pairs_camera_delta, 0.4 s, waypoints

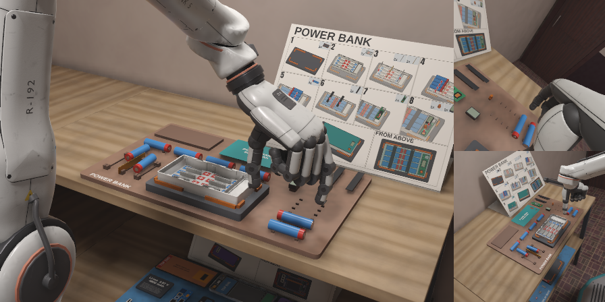R 106 62 927, -4 90 43, 91 21 -36, 67, tips 21 6 177, 22 127 178, 9 62 105, -14 57 94, -30 55 85. Camera 527, 4 -90 -43

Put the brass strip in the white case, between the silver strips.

position x=-98 y=-33 z=+52 rotation rx=+1.1 ry=-25.2 rz=-11.6 grip=+1 thumb thumb_x=+0 thumb_y=-1 thumb_z=+0 index index_x=+0 index_y=+1 index_z=+0 middle middle_x=+0 middle_y=+0 middle_z=+0 ring ring_x=+0 ring_y=+0 ring_z=+0 little little_x=+0 little_y=+0 little_z=+0
